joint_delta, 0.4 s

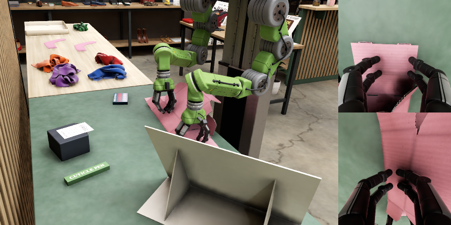R joints -16 -47 59 96 142 129 -10, 330 -89 49, 5 16 -99, -95 30 0, 6, tips 18 -12 147, 18 11 146, -18 14 148, -18 -12 147. L joints -8 -31 51 86 130 135 -61, 384 153 18, 0 -1 -100, 95 -31 0, 62, tips 19 38 147, 18 -40 147, -18 -38 147, -18 39 147. Torso joints 721. Base. Camera 1125 877 637, -58 -69 -43, -77 63 4

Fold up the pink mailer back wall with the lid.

R565549609408437616370523t500500500i500522506m500500500r500500500 L504504479498517482513485t500500500i500504502m500501500r500488500 T499 B500500500
